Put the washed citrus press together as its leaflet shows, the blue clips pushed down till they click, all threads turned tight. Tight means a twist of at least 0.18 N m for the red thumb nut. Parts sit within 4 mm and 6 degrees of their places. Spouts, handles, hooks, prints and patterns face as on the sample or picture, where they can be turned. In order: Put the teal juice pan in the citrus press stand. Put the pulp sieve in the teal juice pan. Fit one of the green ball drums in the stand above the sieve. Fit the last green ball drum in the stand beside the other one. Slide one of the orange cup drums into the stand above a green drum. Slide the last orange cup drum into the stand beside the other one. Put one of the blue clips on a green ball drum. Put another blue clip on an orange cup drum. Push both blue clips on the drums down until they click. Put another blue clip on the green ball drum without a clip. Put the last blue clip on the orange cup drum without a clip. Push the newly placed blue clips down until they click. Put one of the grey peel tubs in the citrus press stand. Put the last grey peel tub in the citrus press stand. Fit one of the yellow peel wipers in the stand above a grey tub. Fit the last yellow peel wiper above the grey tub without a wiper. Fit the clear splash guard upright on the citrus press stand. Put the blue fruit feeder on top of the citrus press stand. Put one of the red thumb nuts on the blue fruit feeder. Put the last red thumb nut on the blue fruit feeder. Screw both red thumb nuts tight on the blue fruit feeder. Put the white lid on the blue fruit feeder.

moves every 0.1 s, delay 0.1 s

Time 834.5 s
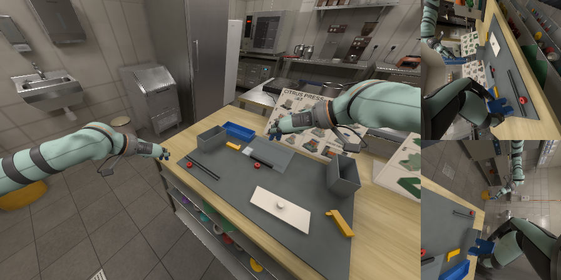C538 R552561337502576564400500503018t512517604i512558605m506538553e625526258 L457587341503577564400500504017t513481604i513441605m505462552e377558270

B482485492
B472477488
B464471484
B458466481
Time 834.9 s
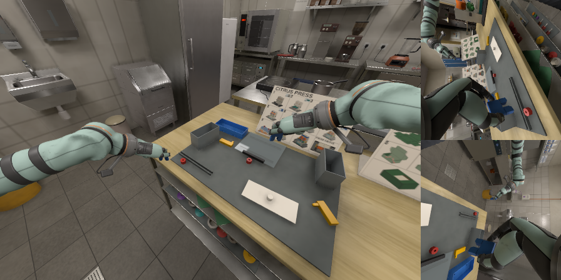C538 R553562336502577564400500504018t512517604i512558605m506538553e625526258 L458587340503577564400500504017t513481604i513441605m505462552e376557269

B453463479
B451461478
B451461478
B453462479
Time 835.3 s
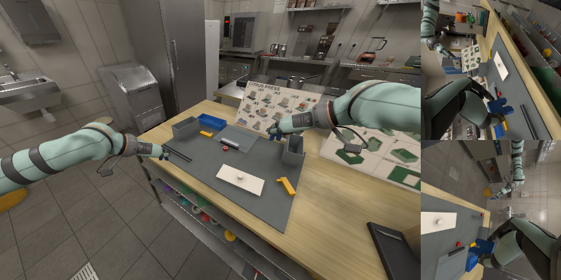C538 R552561337502576564400500503018t512517604i512558605m506538553e622526261 L457587341503577564400500504017t513481604i513441605m505462552e374558272

B457465481
B462470484
L498500501 B470476487
B479482490
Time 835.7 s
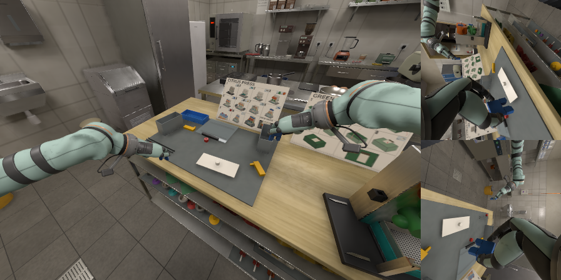C538 R552562338502576565400499503018t512517604i512558605m506538553e623526259 L457587342502577564400500504017t513481604i513441605m505462552e375558272

B488490494
B494495498
R497499502 B493492497
B486484493
